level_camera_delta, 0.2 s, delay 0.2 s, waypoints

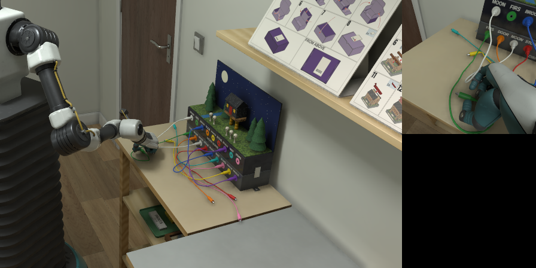R -156 1053 1791, -25 90 37, 82 0 57, 11, tips 17 29 106, 17 66 108, 6 43 75, -10 40 66, -21 39 60. Base. Camera 1067, 4 47 88, 100 -8 0

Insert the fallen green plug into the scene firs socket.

R500520504500501500499t500501500i500500499m500500499r500500499l501500499 B500499500
